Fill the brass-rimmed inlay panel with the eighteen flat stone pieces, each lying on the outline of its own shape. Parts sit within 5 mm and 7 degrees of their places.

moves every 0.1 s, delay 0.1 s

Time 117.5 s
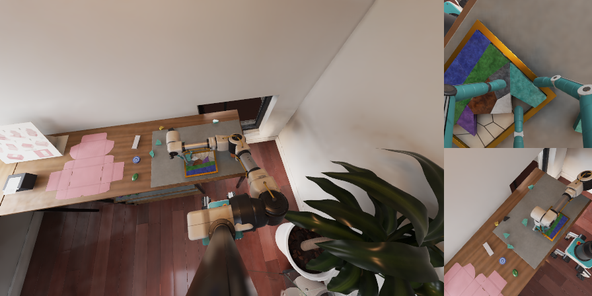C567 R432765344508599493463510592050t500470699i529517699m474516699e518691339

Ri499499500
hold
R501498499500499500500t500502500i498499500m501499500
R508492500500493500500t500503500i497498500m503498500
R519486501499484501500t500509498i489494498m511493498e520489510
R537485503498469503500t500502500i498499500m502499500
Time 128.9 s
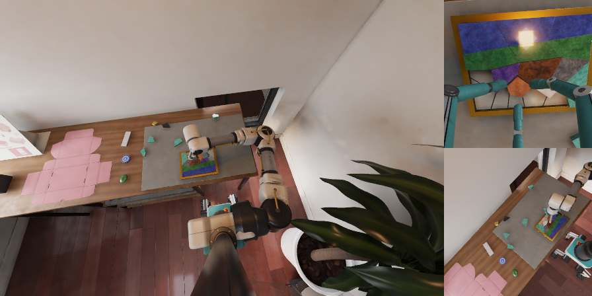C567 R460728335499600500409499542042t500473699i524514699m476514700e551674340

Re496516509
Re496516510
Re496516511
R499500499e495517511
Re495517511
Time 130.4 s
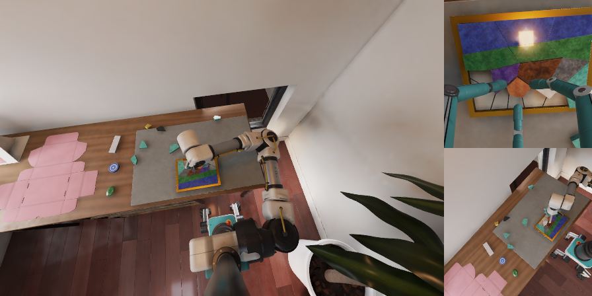C567 R464703312499600500409499542042t500473699i524514699m476514700e549662327

hold
hold
hold
hold
B501507500
B502518500
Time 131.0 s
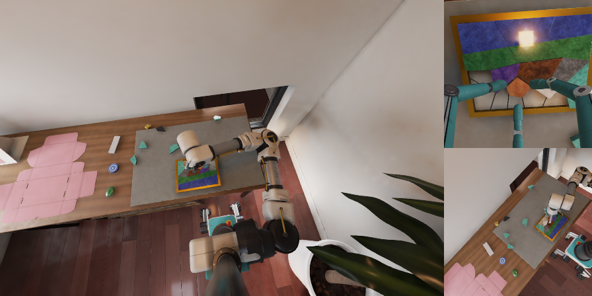C567 R464703312499600500409499542042t500473699i524514699m476514700e549662326

B503533500
B504546500
B505556500
B505561500
B505564500
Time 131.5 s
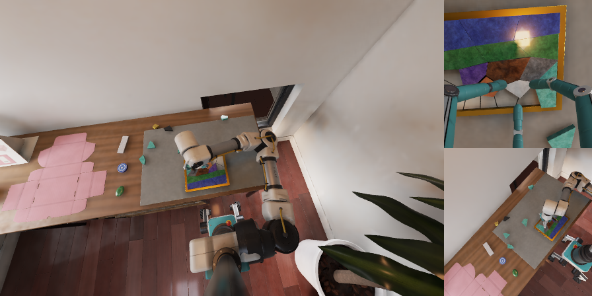C567 R461703312499600500409499542042t500473699i524514699m476514700e540661326

B506563500
B506560500
R503499500 B505554500
B504546500
B503535500
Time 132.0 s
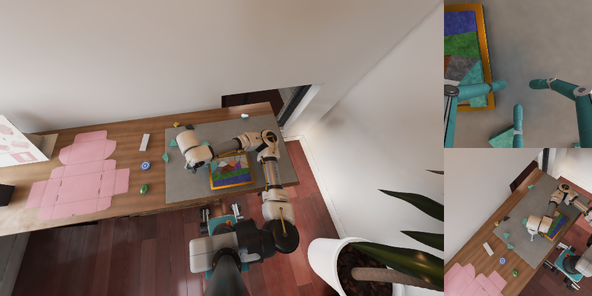C567 R465703312500600500409500542042t500473699i524514699m476514700e549662326

B502522500
hold
hold
hold
hold
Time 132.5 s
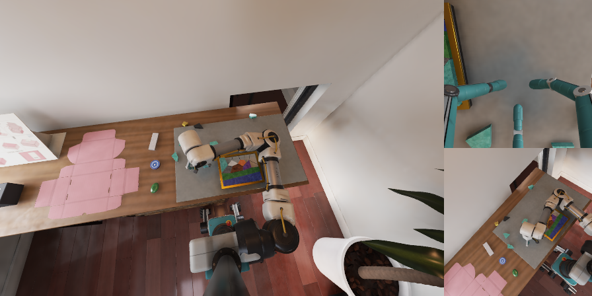C567 R466703313499600500409499542042t500473699i524514699m476514700e553662327

hold
hold
hold
hold
hold
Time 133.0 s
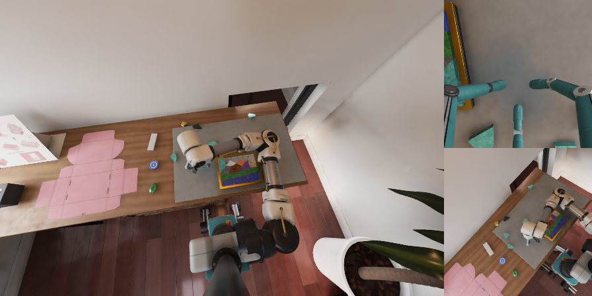C567 R464703312499600500409499542042t500473699i524514699m476514700e549662326

hold
R506493507500501500500t500496500i503502500m497502500e513484500
R515488517499503500500t500491500i508505500m492505500e528467500
R530487534498506501500t500486500i512507500m488507500e550450496
R544491547497508501500t500484500i515508500m486508500e565446490
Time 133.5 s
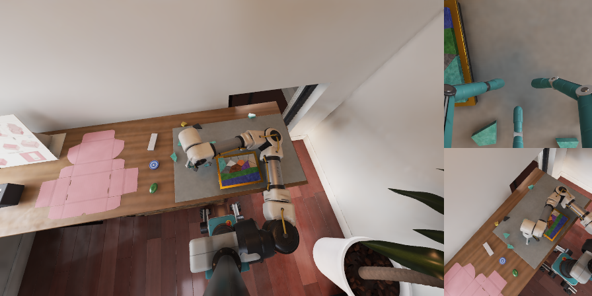C567 R468701316499600499410500544060t500464699i531518699m469518700e556654327

R553494559497510502500t500488500i511506500m489506500e567461486
R557496563497511501500e561481485
R558498565497511501500e552498486
R559499565497511501500e544505487
R559499566497511501500e536505488
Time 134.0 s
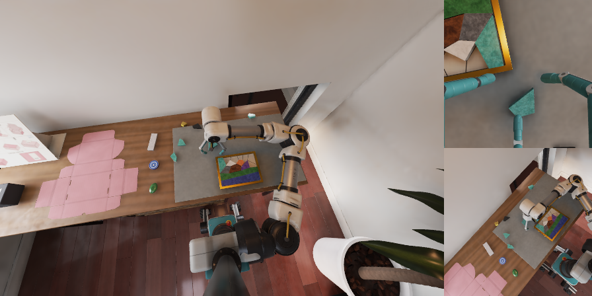C567 R489699340497600495417500556084t500452699i542524699m458524700e578645321

R559499565497511500500
R559499565497511500500
R559499565497511500500
R559499565497512500500
R559499565497511500500
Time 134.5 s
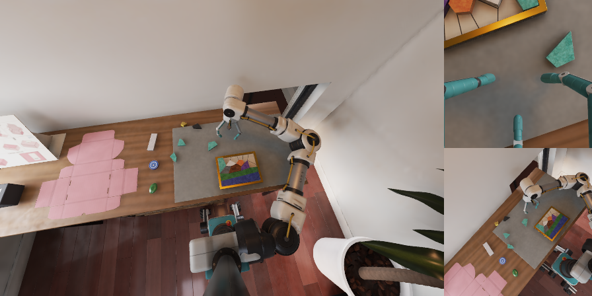C567 R511699365495599490426503567084t500452699i542524699m458524700e587647317

R559500565497511499500
R559502565497511499500e486497506
R559506565497511499500e477496509
R557510563497511499500
R549514552498509499500
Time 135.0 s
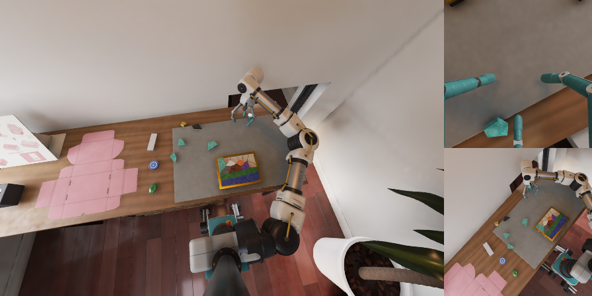C567 R534701390493599485437507577084t500452699i542524699m458524700e581646320

R537516539499507499500
R522512523
hold
R503502503501501499500
hold
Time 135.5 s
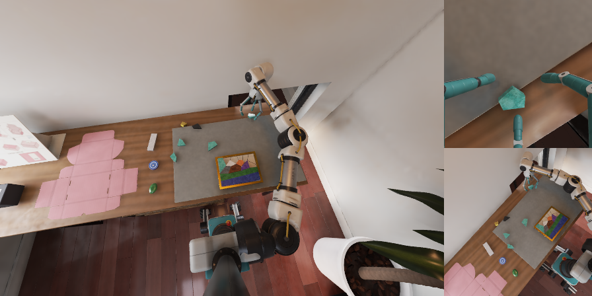C567 R544706400492598484442508581084t500452699i542524699m458524700e573647322

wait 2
R499498498
hold
R500502499
R502510500
R503517501
R503520500
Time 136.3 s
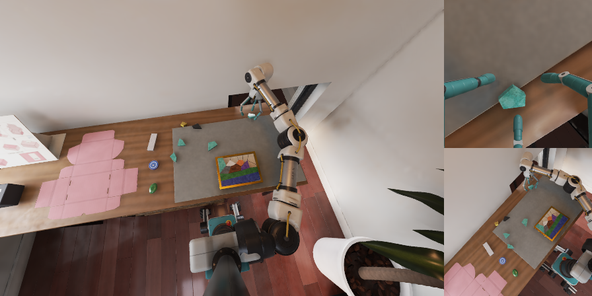C567 R544707401493599485442508581084t500452699i542524699m458524700e573648322

R501518499
R500513497500500500500
R499509494
R498504490
R497501487
